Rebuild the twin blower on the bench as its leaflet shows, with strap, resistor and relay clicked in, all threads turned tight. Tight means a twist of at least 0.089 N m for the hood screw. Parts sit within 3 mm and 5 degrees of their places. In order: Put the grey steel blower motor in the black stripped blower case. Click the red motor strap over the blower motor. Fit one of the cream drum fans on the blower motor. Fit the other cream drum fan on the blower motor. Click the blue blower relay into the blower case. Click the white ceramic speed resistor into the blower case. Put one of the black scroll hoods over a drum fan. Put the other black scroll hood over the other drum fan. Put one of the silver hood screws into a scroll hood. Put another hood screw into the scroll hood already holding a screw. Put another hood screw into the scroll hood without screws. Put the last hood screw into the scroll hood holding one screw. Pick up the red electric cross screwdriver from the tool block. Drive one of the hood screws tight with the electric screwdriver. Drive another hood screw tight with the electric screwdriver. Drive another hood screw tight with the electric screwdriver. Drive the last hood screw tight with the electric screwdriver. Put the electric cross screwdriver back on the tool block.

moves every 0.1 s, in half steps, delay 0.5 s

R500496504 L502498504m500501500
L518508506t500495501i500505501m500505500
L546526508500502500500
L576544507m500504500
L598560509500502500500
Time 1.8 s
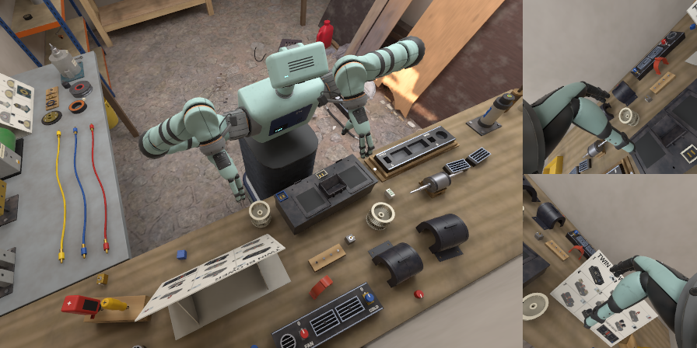C557 R473654341500600500544500410081t513490603i518589604m503590605e408655382 L561658373500600500456500590081t513510603i518411604m503410605e609630439

L608568511500504500500
L608568511
L608568511500502500500
L608568511500504500500
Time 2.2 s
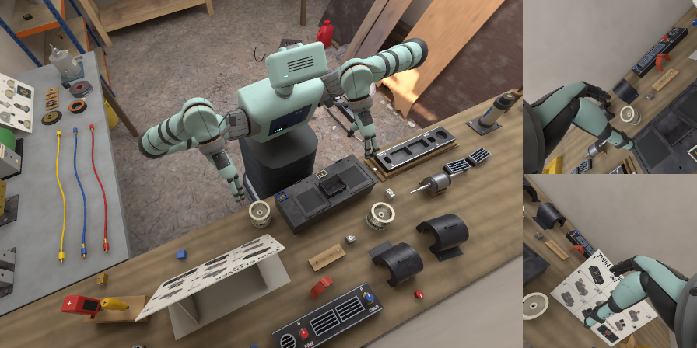C557 R473654341500600500544500410081t513490603i518589604m503590605e408655382 L568662374500600500457500590078t513506604i518416605m503415605e614633441

L610568511
L610568511500502500500
L608568511500502500500
L608568511500502498500
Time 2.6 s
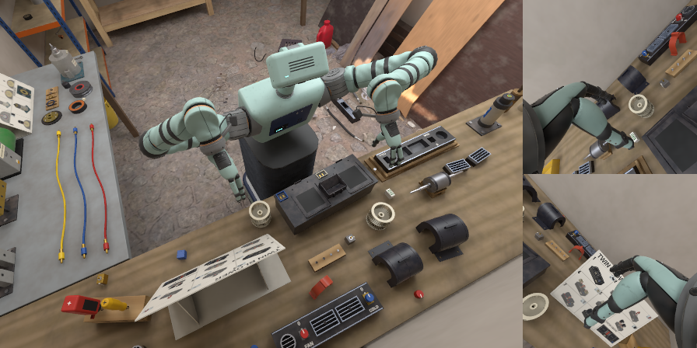C557 R473654341500600500544500410081t513490603i518589604m503590605e408655382 L594680375500600500459500591077t513505604i518416605m503416605e633650453

L608568511500504498500
R500498502 L608568511
L606568511498502500500
L604566509498502500500
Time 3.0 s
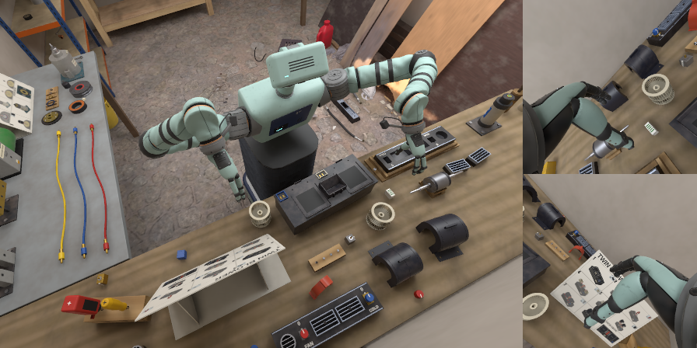C557 R474654341500600500544500410081t513490603i518589604m503590605e408655382 L616694377499600500461500592077t513505604i518416605m503416605e639660463

L586554507
L560538506500502498500
L534520504
hold
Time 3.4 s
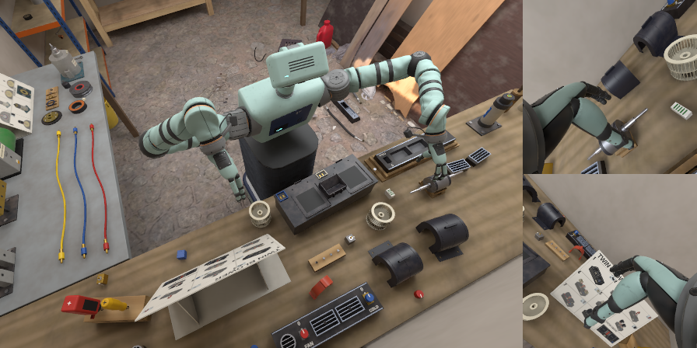C557 R474654341500600500544500410081t513490603i518589604m503590605e408655382 L640709378500600501463499593077t513505604i518416605m503416605e642667473

hold
L498496502
hold
hold
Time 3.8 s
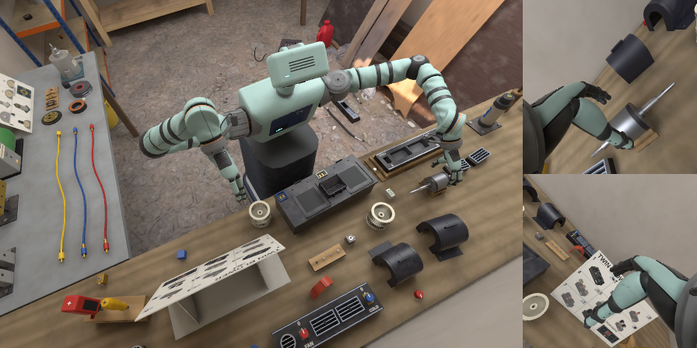C557 R474654341500600500544500410081t513490603i518589604m503590605e408655382 L657721380500600501465499594077t513505604i518416605m503416605e643672475

hold
hold
hold
L496494502
L496492502
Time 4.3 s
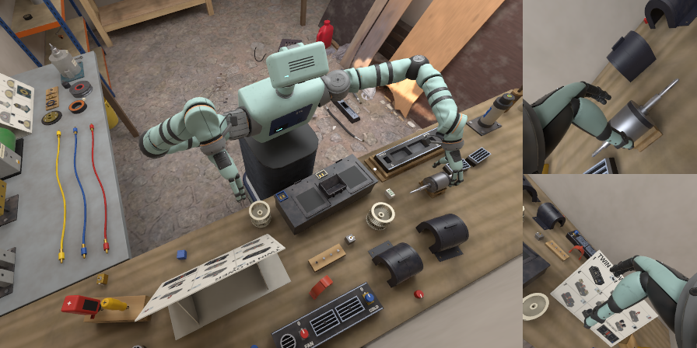C557 R474654341500600500544500410081t513490603i518589604m503590605e408655382 L658721380500600500465500594077t513505604i518416605m503416605e643673475

hold
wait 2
L502518502498500502500
L504536502
L502542502
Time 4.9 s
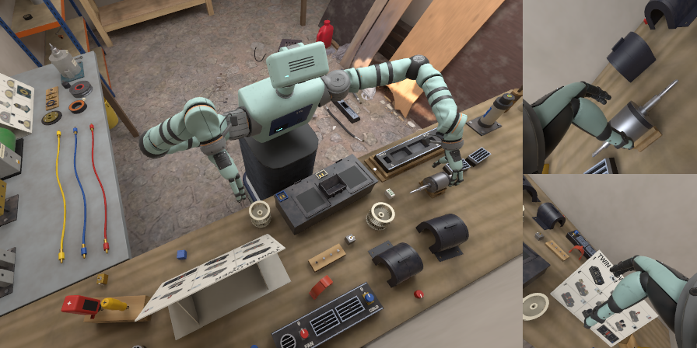C557 R474654341500600500544500410081t513490603i518589604m503590605e408655382 L657720380500600500465500594077t513505604i518416605m503416605e643672476

L500542502
L498538502
L498530502
L498516502
hold
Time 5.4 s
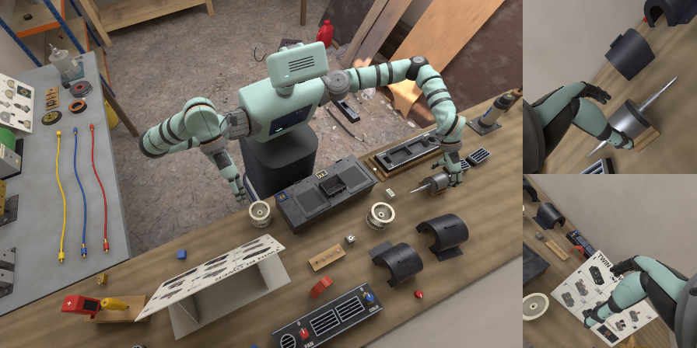C557 R474654341500600500544500410081t513490603i518589604m503590605e408655382 L658726380499600500465500594077t513505604i518416605m503416605e644675475

hold
hold
Lt500494500i500505500m500505500
hold
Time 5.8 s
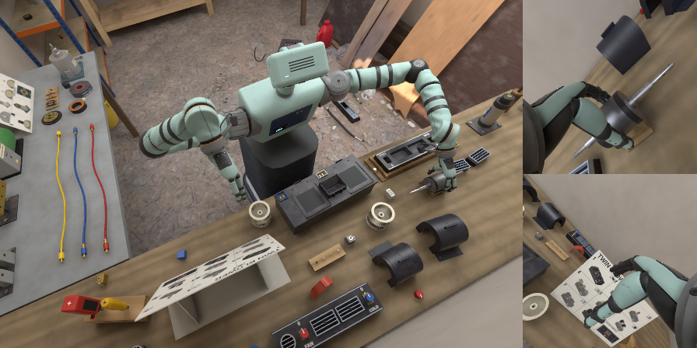C557 R474654341500600500544500410081t513490603i518589604m503590605e408655382 L658734380499600500465500594077t513505604i518416605m503416605e644677475

Lt500495500i500505500m500505500
Lt500495500i500505500m500505500
Lt500495500i500505500m500505500
Lt500495500i500505500m500505500
Lt499500500i500505500m500505500
